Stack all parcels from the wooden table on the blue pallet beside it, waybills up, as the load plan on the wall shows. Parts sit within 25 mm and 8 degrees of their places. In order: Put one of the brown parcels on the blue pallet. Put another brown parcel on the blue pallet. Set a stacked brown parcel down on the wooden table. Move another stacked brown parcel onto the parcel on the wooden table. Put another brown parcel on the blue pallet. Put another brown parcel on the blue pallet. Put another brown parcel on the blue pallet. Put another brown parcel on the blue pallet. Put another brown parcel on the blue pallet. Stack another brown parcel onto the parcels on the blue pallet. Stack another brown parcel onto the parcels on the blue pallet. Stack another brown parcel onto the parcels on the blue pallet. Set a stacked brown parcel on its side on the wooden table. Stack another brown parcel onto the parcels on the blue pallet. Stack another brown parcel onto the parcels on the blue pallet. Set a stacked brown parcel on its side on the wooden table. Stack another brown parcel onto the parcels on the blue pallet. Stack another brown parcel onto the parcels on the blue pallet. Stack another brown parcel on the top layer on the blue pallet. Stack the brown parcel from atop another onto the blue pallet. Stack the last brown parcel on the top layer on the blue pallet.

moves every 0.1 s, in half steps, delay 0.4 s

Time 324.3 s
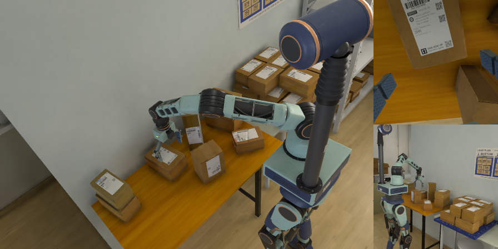C543 R431778495499600500563501577138e494666448

R477548519497500505500
R489546507
R492532498
R492520493
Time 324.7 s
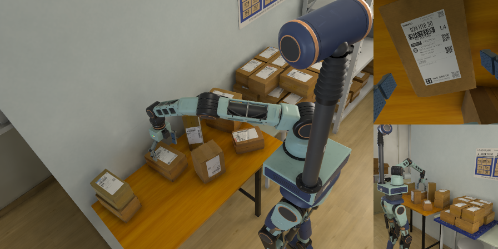C543 R421789505496600494564507577138e490681462

R494512494503500499500
R497508494504500498500
R497506494505500496500
R498506496507500495500
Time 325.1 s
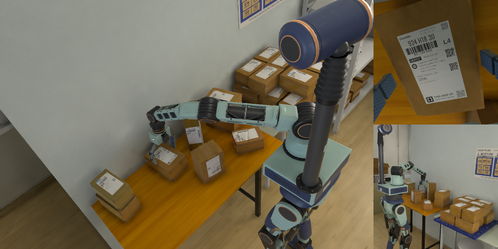C543 R418797506494600493564509577138e490691467

R498508499507500495500
R498510499505500496500
R498516499
R500522500
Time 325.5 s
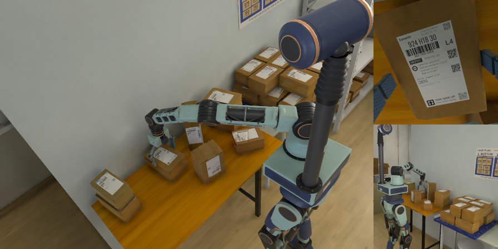C543 R418799505497600497564504577138e489694466

R500516500500500500500
R500506500
hold
hold
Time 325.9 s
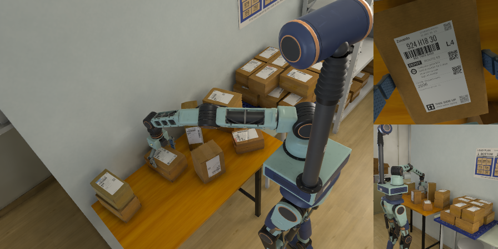C543 R418802505500600500564500577138e489698465

hold
R500500500500500500492
hold
hold
hold
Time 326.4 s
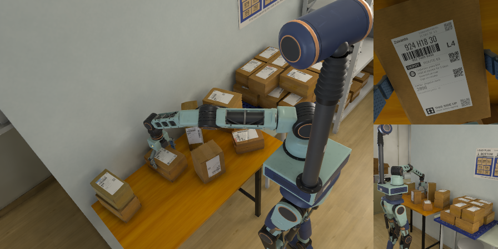C543 R418803505500600500564500577138e489700466

hold
R498502499500500500494
hold
hold
R498484499
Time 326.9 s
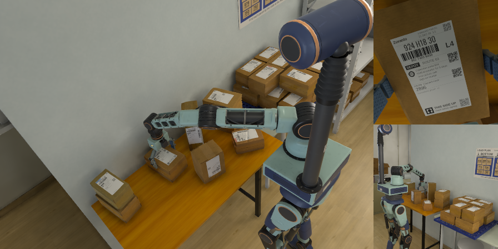C543 R418803506500600500564499577134e489699466

R498464499
R499432502
R500406500e501442482
R501396498
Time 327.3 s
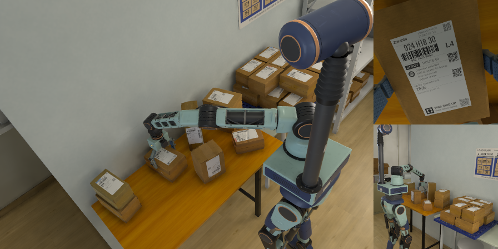C543 R418803505500600500564499577134e489700466

R500390500
R502388501500500500500
R502390501
R502392501
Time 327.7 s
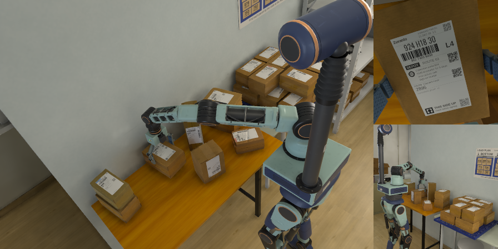C543 R418791505500600500564500577134e489691463

R500392500
R500390500
R500392500
R500392500e510478510
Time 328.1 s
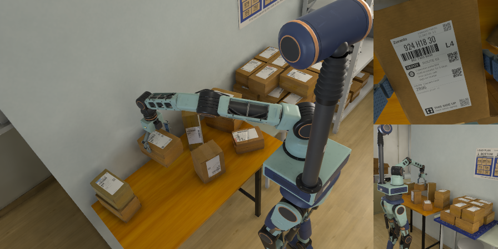C543 R418767505500600500564500577134e492677461

R506394501
R527420509
R554444519
R578470524500502500500
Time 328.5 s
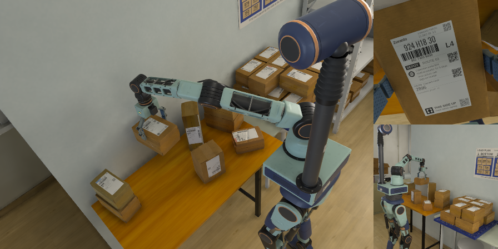C543 R418743505500600500564500577134e495668463

R596486530500504500500
R602496531
R605496535499502497500
R604494532499504497500e541452484
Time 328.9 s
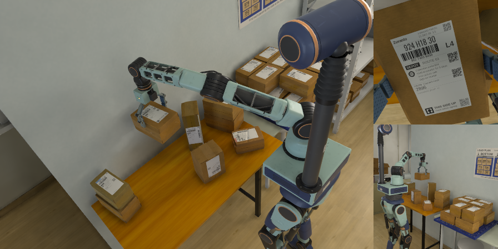C543 R424726507500600500564500577134e499658461

R603494534
R599494532501502498500
R600494534502504497500
R605494535
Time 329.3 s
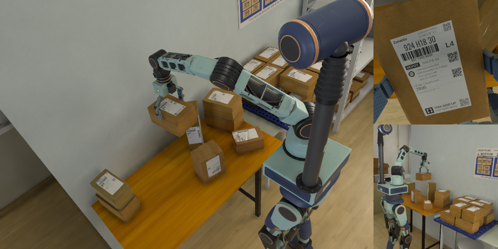C543 R445725514499600500565501576134e510641455

R599494532498502499500
R601494533498504499500e539472509
R601496533
R601496533501504498500
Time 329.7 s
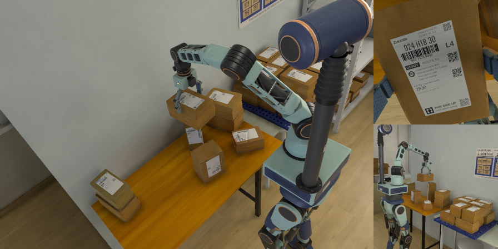C543 R468725522499600501567500574134e520631454

R603494534
R603494534
R601494533499502497500e530486515
R601494533501504498500e528490516
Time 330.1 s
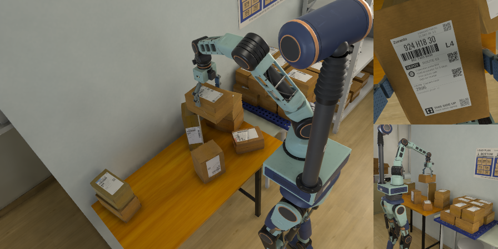C543 R490724529499600500568501573134e530624456

R599496532500504500500
R601500533
R603506534501504498500
R599518532
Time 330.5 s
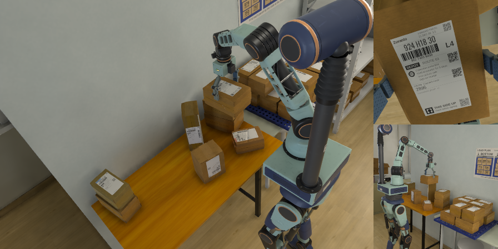C543 R513724536500600500570500572134e539620459

R590530528501502498500
R572550523e482518543
R552564518501502498500
R529558510
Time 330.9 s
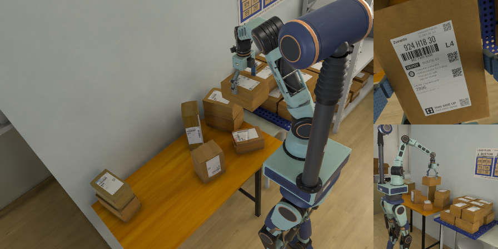C543 R535725543499600500571500570134e545618464

R510540503
R501520498
R498504499
hold
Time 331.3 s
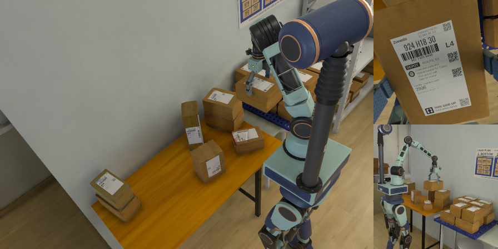C543 R553738549500600500572500569134e543622475

hold
B500499500
B500496500
B500491500
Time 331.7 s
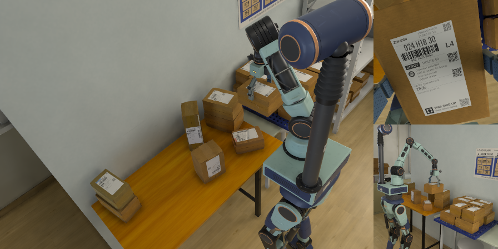C543 R553742549500600500572500569134e542623477

B500485500
B500481500
B500477500
B500473500
B500470500
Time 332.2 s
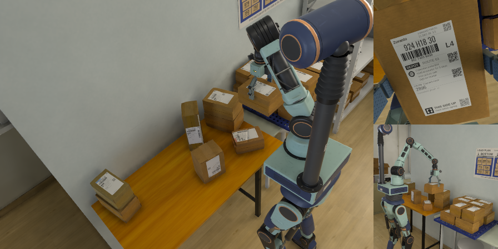C543 R554742550500600501572499569134e543623478

B500468500
B500466500
B500464500
B500463500
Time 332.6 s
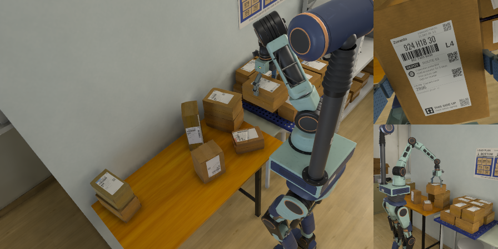C543 R561742557500600501572499569134e550623485

B500464500
B500464500
B500465500
B500467500
